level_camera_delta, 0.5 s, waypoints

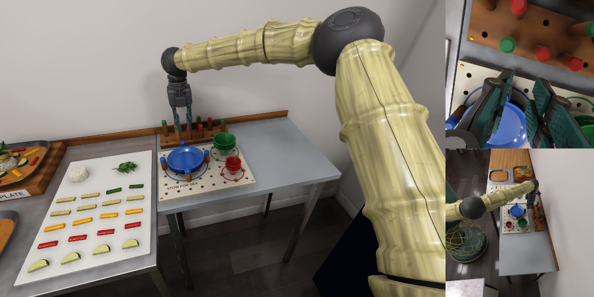R -152 435 694, 0 100 0, 97 0 24, 27. Base. Head -4 39. Camera 549, 0 63 78, 100 0 0

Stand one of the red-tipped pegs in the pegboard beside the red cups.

R508528550500500500505 B500500500
